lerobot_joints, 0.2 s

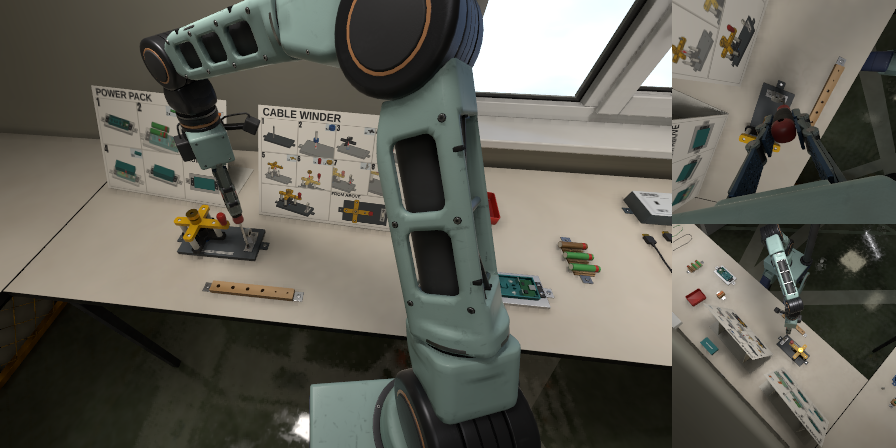R joints -8 34 44 84 -24 72 -62, 450 329 991, -1 0 -100, -90 -45 1, 30. Torso joints 294. Base. Camera -3 130 1427, 65 -4 -76, -6 -100 0
{"j1.pos": -8.4, "j2.pos": 34.4, "j3.pos": 43.9, "j4.pos": 83.9, "j5.pos": -23.7, "j6.pos": 71.8, "j7.pos": -61.5, "grip.pos": 22, "t1.pos": 294.0, "forward.pos": 0.0, "left.pos": 0.0, "turn_left.pos": 0.0}

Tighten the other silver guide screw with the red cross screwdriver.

{"j1.pos": -12.5, "j2.pos": 32.2, "j3.pos": 36.9, "j4.pos": 84.8, "j5.pos": -19.6, "j6.pos": 69.5, "j7.pos": -34.4, "grip.pos": 1, "t1.pos": 293.7, "forward.pos": 0.0, "left.pos": 0.0, "turn_left.pos": 0.0}
